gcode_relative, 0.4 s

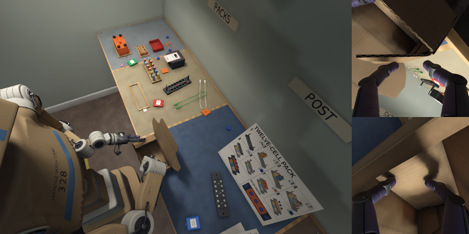R 421 -31 869, 16 27 -95, -85 53 1, 53, tips 0 -35 146, 0 35 147. L 396 112 941, 82 -6 -57, -37 70 -61, 44, tips 0 31 146, 0 -29 147. Base. Camera 382 -320 1869, 24 44 -86, 90 -43 3

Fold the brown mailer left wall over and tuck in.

T1 G91 G1 X0.2 Y-0.9 Z-0.1 A0.0 B0.0 C0.0 S49.9
T1 M100 (thumb) 0.0 2.4 0.0
T1 M100 (index) 0.0 -1.7 -0.2
T2 G91 G1 X17.6 Y-13.1 Z-10.1 A11.1 B6.2 C-4.8 S47.2
T2 M100 (index) 0.0 -1.0 -0.6
